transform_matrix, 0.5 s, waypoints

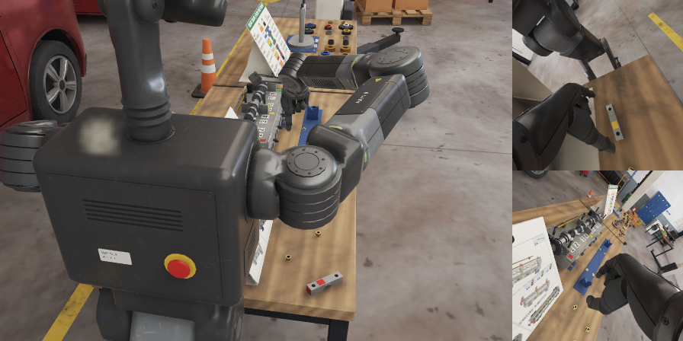R 616 -111 248, 5 0 -100, 99 16 5, 26, tips 15 19 124, 15 75 125, 6 43 74, -10 41 66, -22 39 59. L 356 164 93, 7 2 -100, 95 31 8, 72, tips 15 12 123, 15 -106 124, 6 -44 74, -10 -40 66, -21 -39 59. Base. Camera -559 -274 860, 82 18 -55, 20 -98 -1
right matrix: -0.155 0.987 0.050 0.616 0.988 0.155 0.004 -0.111 -0.003 0.051 -0.999 0.248; gripper: 0.026; thumb: 0.015 0.019 0.124; index: 0.015 0.075 0.125; middle: 0.006 0.043 0.074; ring: -0.010 0.041 0.066; little: -0.022 0.039 0.059
left matrix: -0.311 0.948 0.072 0.356 0.951 0.310 0.023 0.164 -0.001 0.075 -0.997 0.093; gripper: 0.072; thumb: 0.015 0.012 0.123; index: 0.015 -0.106 0.124; middle: 0.006 -0.044 0.074; ring: -0.010 -0.040 0.066; little: -0.021 -0.039 0.059
base: 0.000 0.000 0.000

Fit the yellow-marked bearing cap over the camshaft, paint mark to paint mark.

right matrix: -0.155 0.987 0.051 0.616 0.988 0.155 0.005 -0.112 -0.003 0.051 -0.999 0.248; thumb: 0.016 0.019 0.124; little: -0.021 0.039 0.059
left matrix: -0.167 0.983 0.078 0.360 0.986 0.166 0.012 0.165 -0.001 0.079 -0.997 0.033; index: 0.015 -0.105 0.124; ring: -0.010 -0.041 0.065
